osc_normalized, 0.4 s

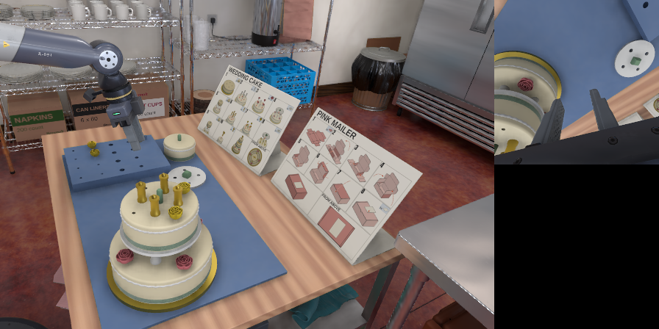R 589 23 1020, 24 -12 -96, 44 90 0, 38. Base. Camera 410 -829 1502, 44 72 -53, 88 -47 9

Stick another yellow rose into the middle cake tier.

[-0.112, 0.458, -0.216, -0.007, 0.007, 0.461, 0.30, 0.000, 0.000, 0.000]
